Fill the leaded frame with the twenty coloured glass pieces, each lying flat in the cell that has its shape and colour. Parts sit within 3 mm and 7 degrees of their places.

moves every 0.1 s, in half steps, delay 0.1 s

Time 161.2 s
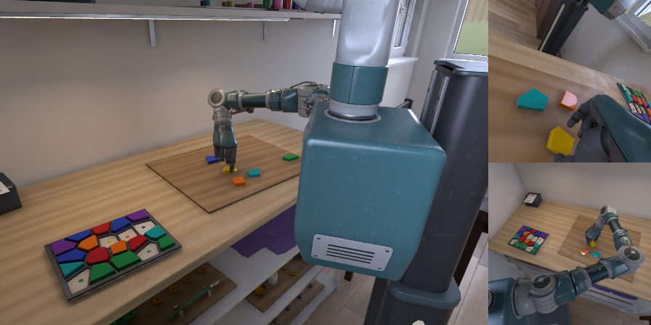C525 R490616493500600499521499402026t515518625i515574626m506543574r490540566l478539560e555558488

R501506498t500505500i500492500
Rt500505500i500492500
Rt500502500i500495499
Rt500506499i501492498m500500499r500500499l501501499
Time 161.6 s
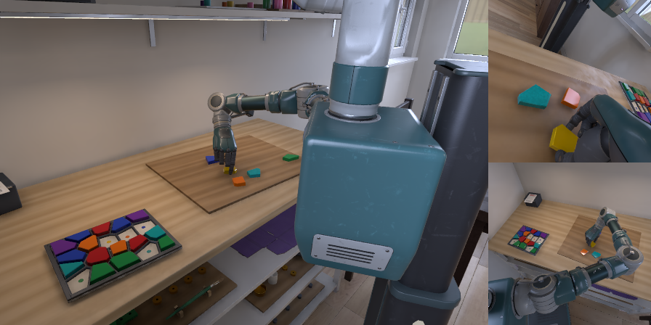C525 R490618493500600499521499402019t515521625i515568627m506543574r490540566l478539560e555558488

R501500498t501511497i502488496m500500497r500500497l501501497
hold
Rt501514497i502487497m500500497r500500497l501500497
R503498497t501513498i501488497m500500497r500500497l501500498
Rm500500497l500500498
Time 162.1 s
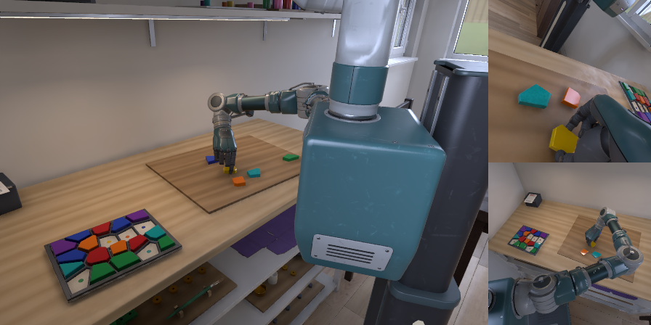C525 R490618494500600499521499402018t515521624i515566626m506544571r490540563l479539557e555558488

Rm500500497r500500497l500500498
R503500497
Rm500500497r500501497l500501498
hold
R501486498m500500497r500501498l500501498
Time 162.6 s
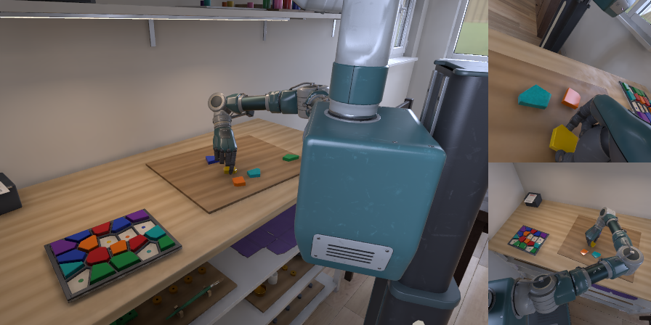C525 R490618493500600499521499402018t515522625i515566626m506544567r490540559l479540554e555558488

R501464498
R491448482499506502500m500501498r499501498l500501498
R472448456500518500500e502488501
R453462432500526500500e493488502
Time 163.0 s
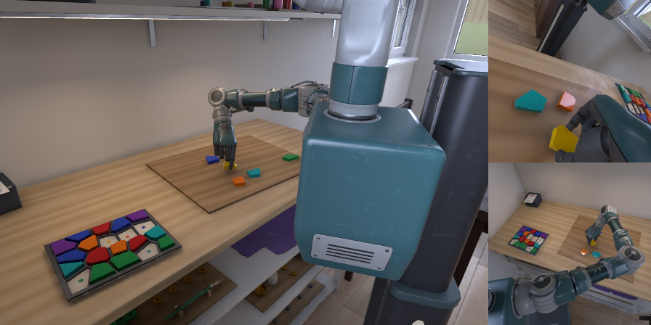C525 R489612492500600498519498402018t515522625i515566626m506544564r490541557l478541552e556557488

R441478414500530500500m500501499r500502499e489496501
R438490406500532500500
R436496405500532500500
R436498405500532500500
